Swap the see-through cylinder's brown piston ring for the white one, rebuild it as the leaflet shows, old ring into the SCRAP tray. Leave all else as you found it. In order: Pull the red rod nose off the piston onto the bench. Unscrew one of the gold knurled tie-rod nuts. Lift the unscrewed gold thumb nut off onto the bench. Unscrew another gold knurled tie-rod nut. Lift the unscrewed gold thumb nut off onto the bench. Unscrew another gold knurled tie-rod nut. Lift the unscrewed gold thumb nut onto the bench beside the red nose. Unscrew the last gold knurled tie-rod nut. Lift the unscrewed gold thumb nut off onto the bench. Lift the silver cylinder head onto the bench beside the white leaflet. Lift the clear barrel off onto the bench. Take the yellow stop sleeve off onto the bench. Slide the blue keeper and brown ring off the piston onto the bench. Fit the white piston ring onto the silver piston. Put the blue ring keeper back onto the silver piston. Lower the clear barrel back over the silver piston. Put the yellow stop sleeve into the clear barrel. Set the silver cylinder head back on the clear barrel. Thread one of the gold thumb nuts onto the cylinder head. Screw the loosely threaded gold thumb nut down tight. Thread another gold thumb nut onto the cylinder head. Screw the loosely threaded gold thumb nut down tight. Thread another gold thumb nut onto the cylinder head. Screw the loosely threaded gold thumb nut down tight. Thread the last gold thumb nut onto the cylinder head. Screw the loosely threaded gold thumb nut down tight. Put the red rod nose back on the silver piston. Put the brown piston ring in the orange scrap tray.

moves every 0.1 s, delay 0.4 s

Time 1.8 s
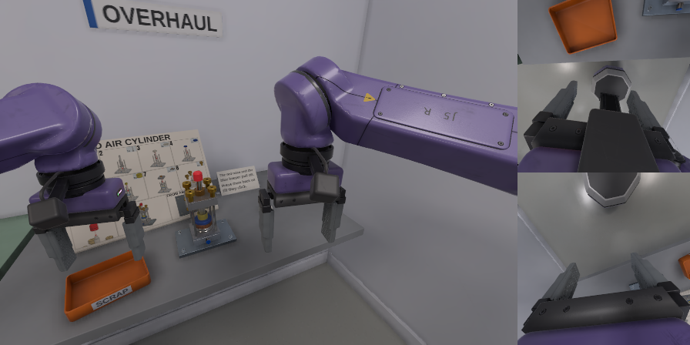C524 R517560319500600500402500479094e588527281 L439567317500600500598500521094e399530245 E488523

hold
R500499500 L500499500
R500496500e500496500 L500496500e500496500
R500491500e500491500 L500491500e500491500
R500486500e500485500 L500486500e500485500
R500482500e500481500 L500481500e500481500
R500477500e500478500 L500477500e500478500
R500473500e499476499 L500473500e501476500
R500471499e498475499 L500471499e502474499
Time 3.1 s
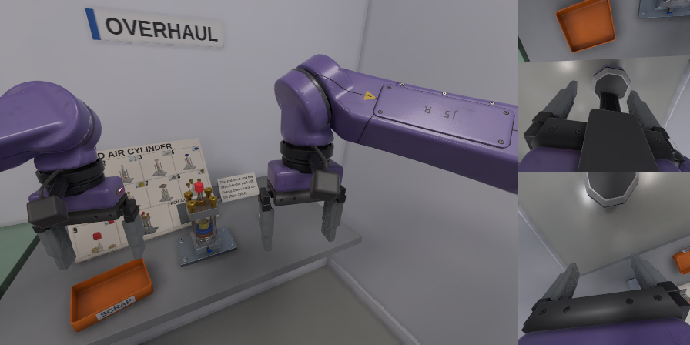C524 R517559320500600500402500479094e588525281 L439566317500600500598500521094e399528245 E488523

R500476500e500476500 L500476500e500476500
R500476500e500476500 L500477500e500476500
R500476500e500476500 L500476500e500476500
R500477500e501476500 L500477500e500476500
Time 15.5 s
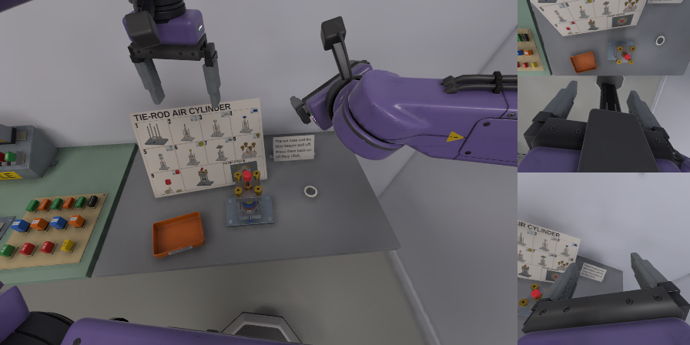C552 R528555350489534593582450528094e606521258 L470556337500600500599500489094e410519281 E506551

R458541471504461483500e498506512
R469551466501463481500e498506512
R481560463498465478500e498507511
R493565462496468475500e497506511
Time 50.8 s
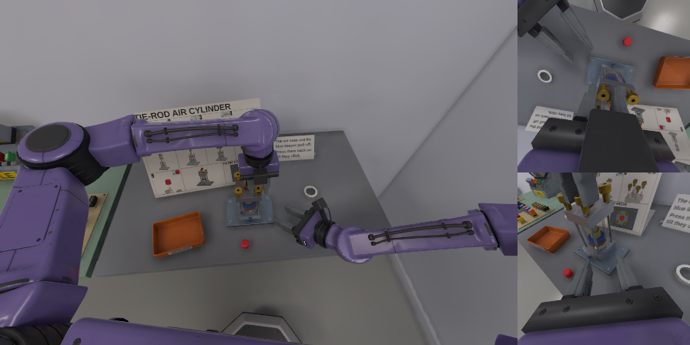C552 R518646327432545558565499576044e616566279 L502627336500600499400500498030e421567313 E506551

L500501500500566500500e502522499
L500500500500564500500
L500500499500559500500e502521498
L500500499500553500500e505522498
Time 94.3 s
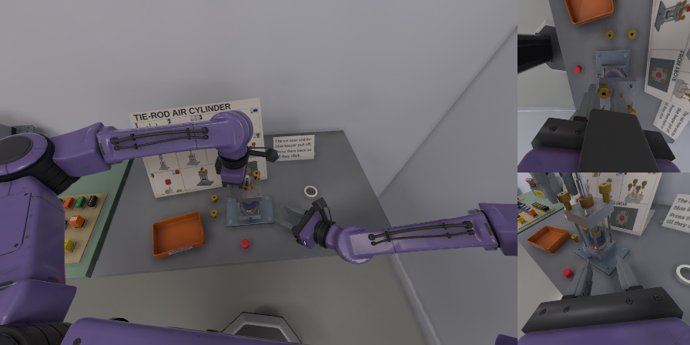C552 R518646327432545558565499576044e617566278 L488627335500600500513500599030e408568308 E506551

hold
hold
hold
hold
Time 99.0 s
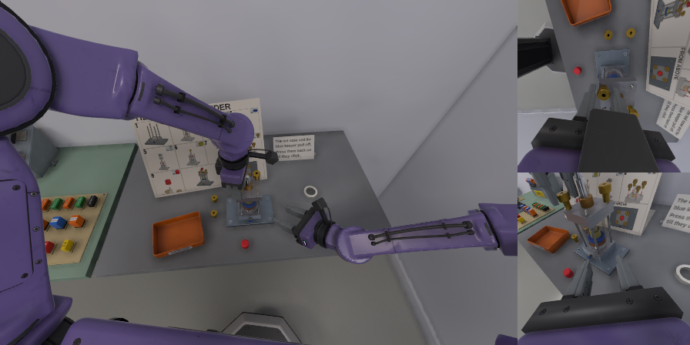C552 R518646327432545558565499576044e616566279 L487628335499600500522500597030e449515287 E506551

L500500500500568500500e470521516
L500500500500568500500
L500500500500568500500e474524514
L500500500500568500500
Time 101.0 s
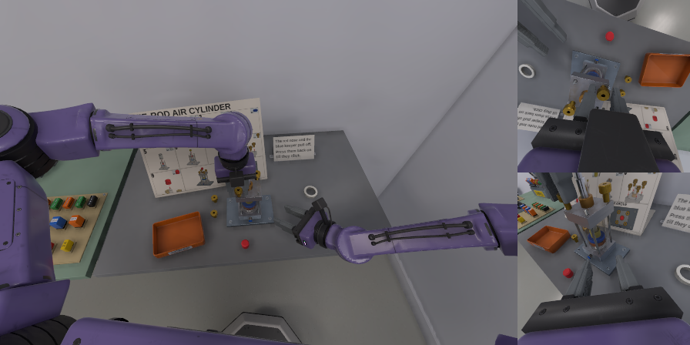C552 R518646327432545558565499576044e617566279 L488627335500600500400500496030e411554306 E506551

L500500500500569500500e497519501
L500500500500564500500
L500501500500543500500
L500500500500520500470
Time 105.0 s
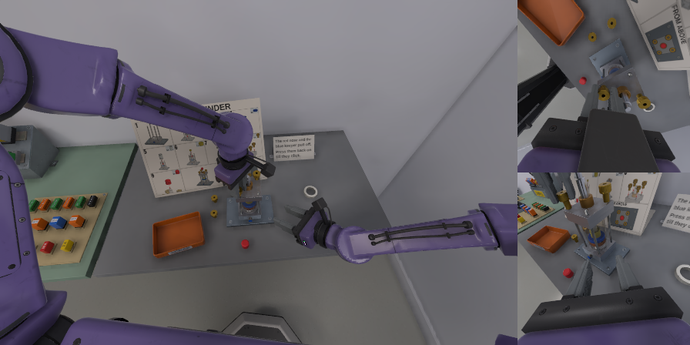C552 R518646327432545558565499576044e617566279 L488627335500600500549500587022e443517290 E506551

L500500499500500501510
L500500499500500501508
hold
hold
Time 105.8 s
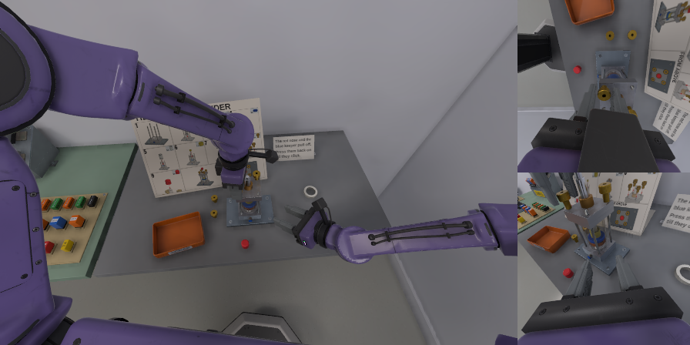C552 R518646327432545558565499576044e616566279 L487627335499600500511500599030e450515286 E506551

L500500500499568500500e467515517
L500500500499568500500
L500500500500568499500
L500500500500568500500e469521515
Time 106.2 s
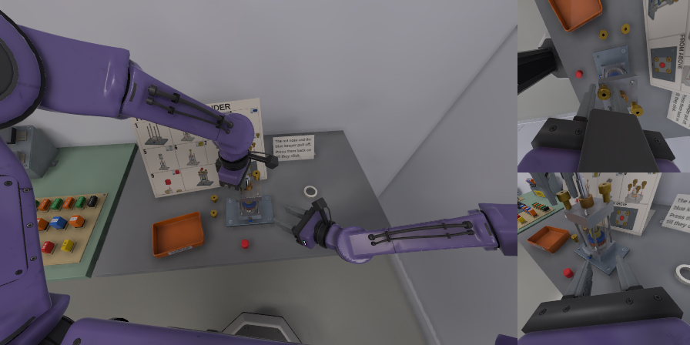C552 R518646327432545558565499576044e616566279 L487627335499600500540500592030e445516289 E506551

L500500500500568500500
L500500500500568500500
L500500500500568500500e476525512
L500500500500568500500
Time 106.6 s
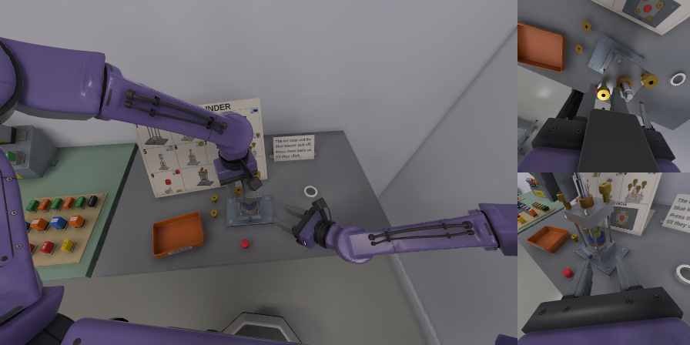C552 R518646327432545558565499576044e617566278 L488627335500600500596500526030e433522295 E506551

L500500500500568500500
L500500500500569500500e484525509
L500500500500569500500
L500501500500568500500e486526508
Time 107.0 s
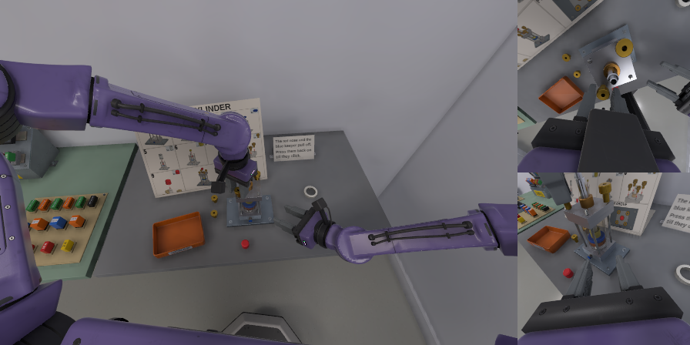C552 R518646327432545558565499576044e617566278 L488627335500600500581500441030e423531300 E506551

L500501500500568500500
L500500500500568500500e490524506
L500500500500568500500
L500500499500568500500e492522504
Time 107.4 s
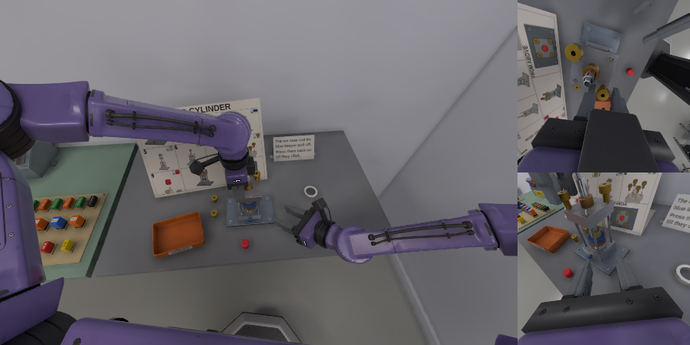C552 R518646327432545558565499576044e617566279 L488627335500600500504500400030e416540303 E506551

L500500500500569500500
L500500500500569500500e493522503
L500500500500568500500
L500500500500568500500e494520502
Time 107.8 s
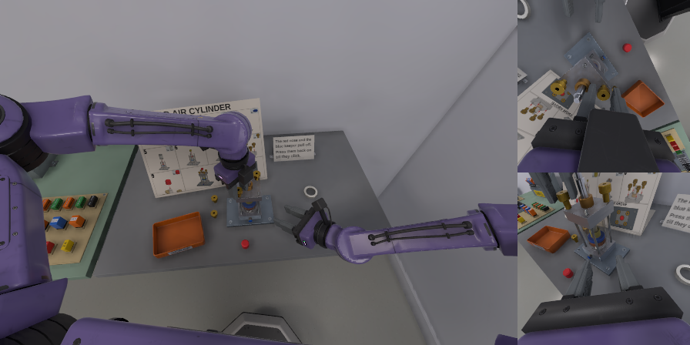C552 R518646327432545558565499576044e617566279 L488627335500600500425500434030e412549306 E506551

L500500500500569500500
L500500499500569500500e497520502
L500500499500568500500
L500500500500568500500e497521501
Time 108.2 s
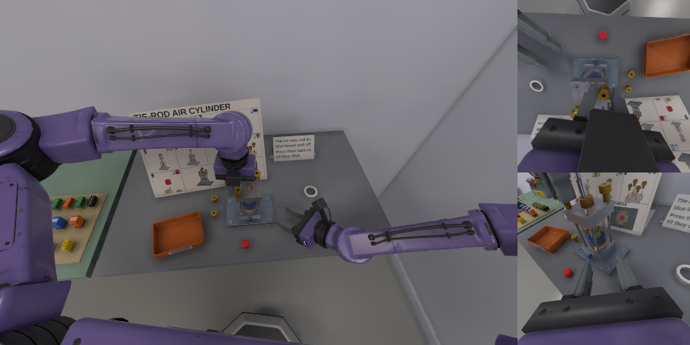C552 R518646327432545558565499576044e617566279 L488627335500600500402500518030e410557307 E506551

L500500500500564500500
L500501500500544500500
L500500500500520500470
L500500500
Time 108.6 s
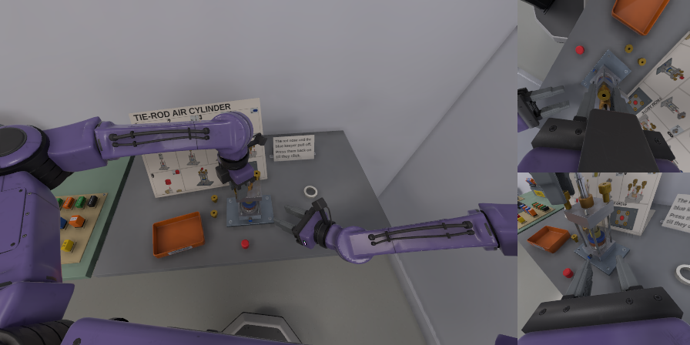C552 R518646327432545558565499576044e617566279 L488627335499600500453500588030e409564308 E506551

hold
hold
L500500499499496500500
L500500499500475500500
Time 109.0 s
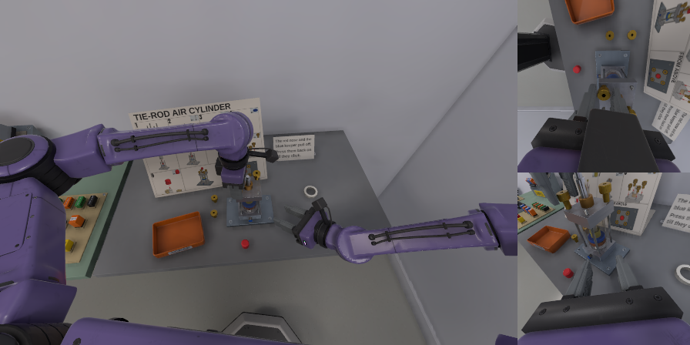C552 R518646327432545558565499576044e617566278 L488627335500600501512500599027e408569308 E506551

L500500499500452500500e502489500
L500500499500436500500
L500500499500432500500e502484499
L500500499500431500500
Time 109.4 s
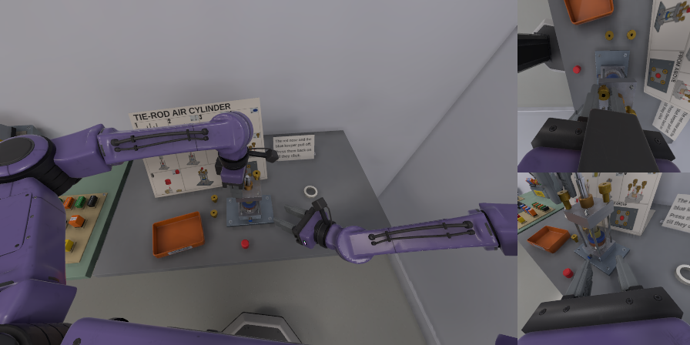C552 R518646327432545558565499576044e617566278 L487627335500600501512500599022e408568308 E506551

L500500499500432500500e503481498
L500500499500431500500
L500500499501431500500e503481497
L500500499501431500500
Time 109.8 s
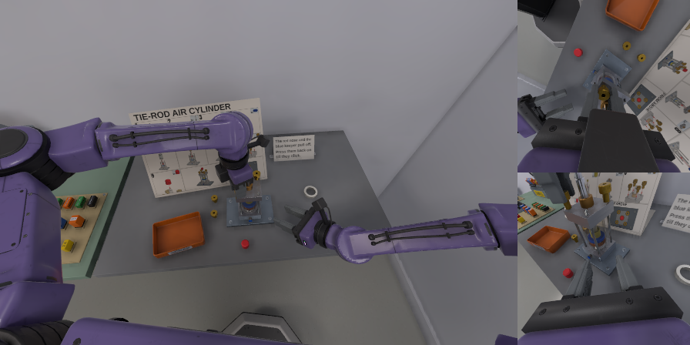C552 R518646327432545558565499576044e617566279 L488627335499600500442500582022e409563307 E506551

L500500499500432500500e506481497
L500500499500432500500
L500500499500432500500e508480496
L500500499500431500500
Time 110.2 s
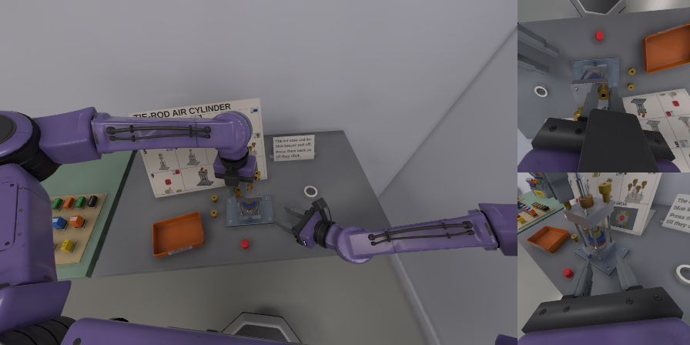C552 R518646327432545558565499576044e617566279 L488627335500600500400500506022e410556307 E506551

L500500499500431500500e510479495
L500500499500431500500
L500500499500432500500e513478494
L500500499500432500500
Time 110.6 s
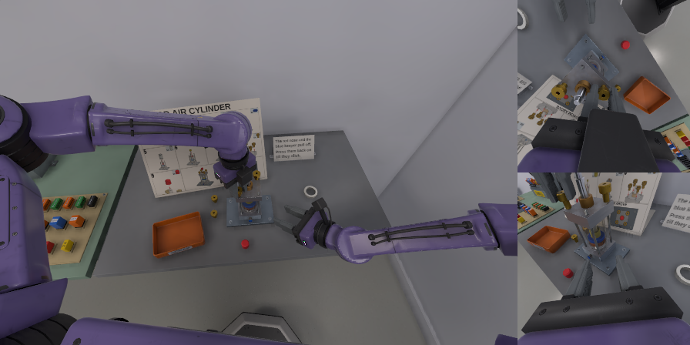C552 R518646327432545558565499576044e617566279 L488627335500600500433500426022e413548305 E506551

L500500499500432500500e517477492
L500500499500431500500
L500500499500431500500e521477490
L500500499500431500500
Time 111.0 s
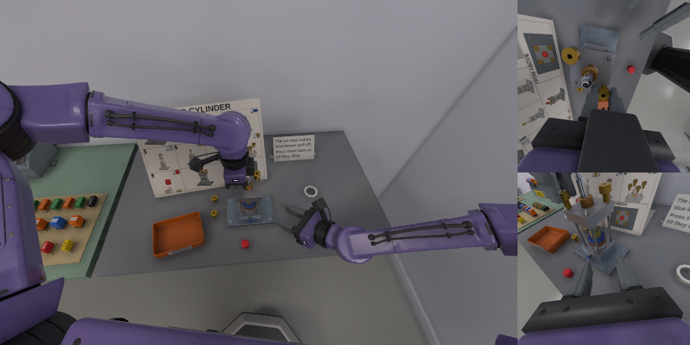C552 R518646327432545558565499576044e617566279 L488627335500600500517500401022e417539303 E506551

L500500499500432500500e525478488
L500500499500432500500
L500500499500432500500e529480486
L500500499500431500500
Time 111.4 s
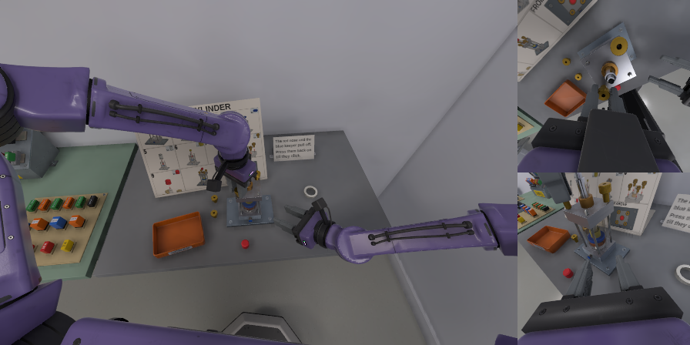C552 R518646327432545558565499576044e617566279 L488627335500600500587500451022e424530299 E506551

L500500499500431500500e532484484
L500500499500432501500
L500500499500436501500e531489485
L500500499500457501500
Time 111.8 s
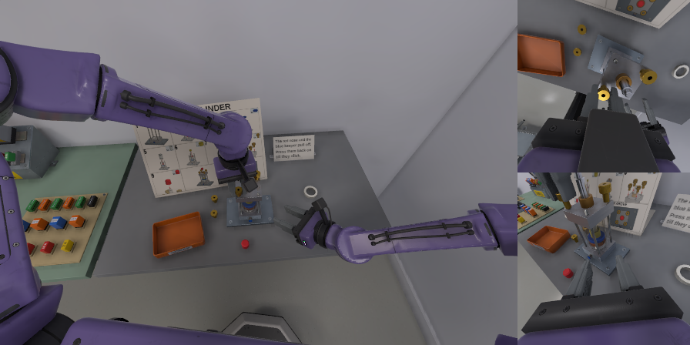C552 R518646327432545558565499576044e617566279 L488627335500600500593500538022e434522294 E506551

L500500499500480500500
hold
hold
hold
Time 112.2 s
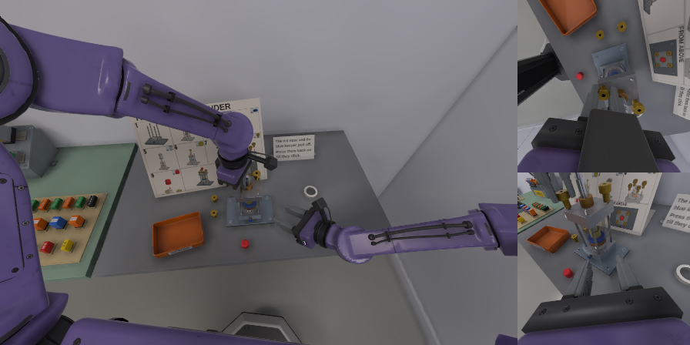C552 R518646327432545558565499576044e617566279 L488627335500600500529500596022e446516288 E506551

L500500499500500500510
L500500499500500500508
hold
hold
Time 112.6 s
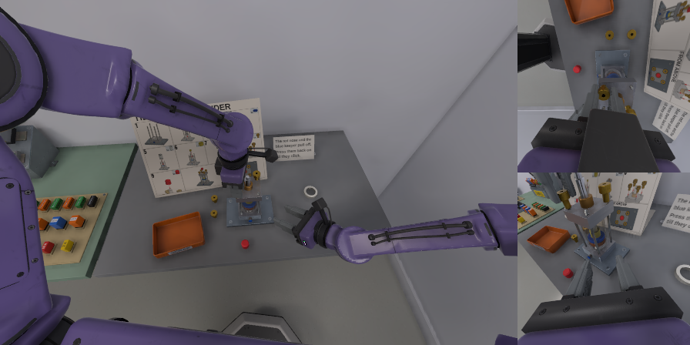C552 R518646327432545558565499576044e617566278 L487627335500600500512500599022e448515287 E506551

L500500501500513500500
L500500500500537500500
L500500500500557500500e473510514
L500500500500565500500
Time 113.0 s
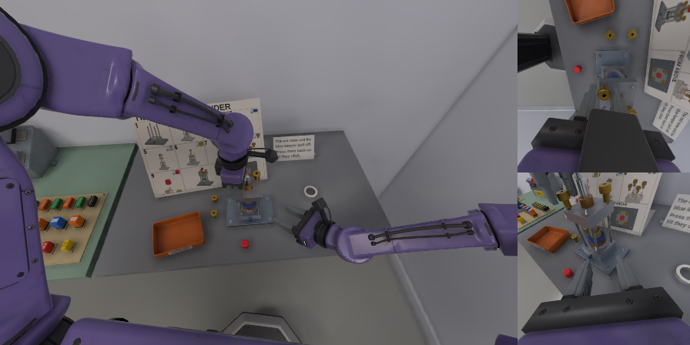C552 R518646327432545558565499576044e617566279 L487627335500600500512500599030e448515287 E506551

L499500501500566500500e468517517
L500500500500567500500
L500500500500567500500e470521516
L500500500500567501500
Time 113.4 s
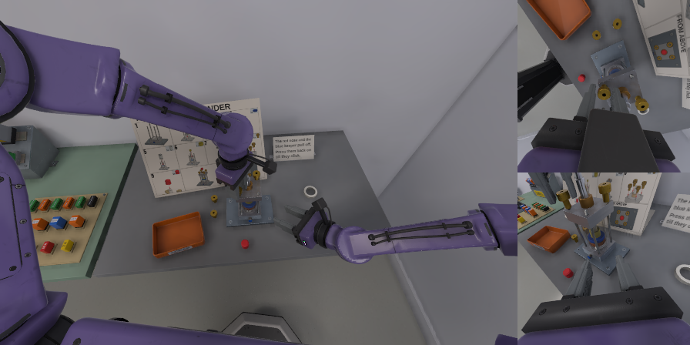C552 R518646327432545558565499576044e616566279 L487627335500600500558500581030e443517290 E506551

L500500500500566501500e474524514
L500500500500566500500
L500500500499566500500
L500501500499567500500e481524511
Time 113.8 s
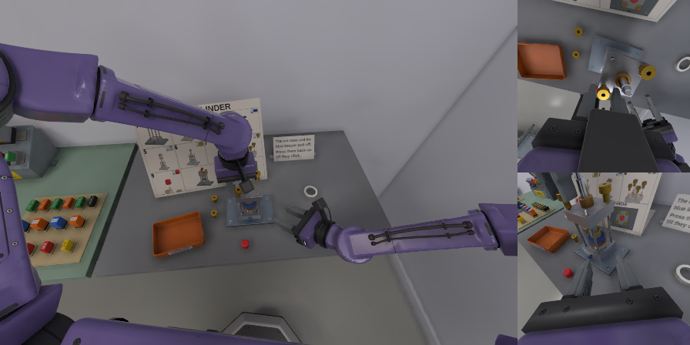C552 R518646327432545558565499576044e617566279 L488627335500600500600500507030e431523296 E506551

L500501499500567500500
L500500500500567500500e483525509
L500500500500567500500
L500500500500566500500e486524506
